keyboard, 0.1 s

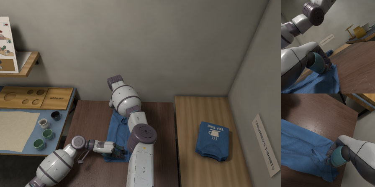R -134 1164 861, 58 80 -15, -77 60 21, 0, tips 22 49 154, 28 68 154, 4 58 153. L -137 1178 551, 67 74 -3, -74 67 5, 0, tips 20 -49 154, 30 -64 155, 5 -62 154. Base. Camera 1218, -2 75 66, 100 2 0

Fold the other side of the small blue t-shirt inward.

R> a2 r1 z14 thumb -1 -19 4 index 0 14 2 middle -1 11 2 L> a2 r1 z15 thumb -1 19 3 index 1 -14 1 middle -1 -14 3
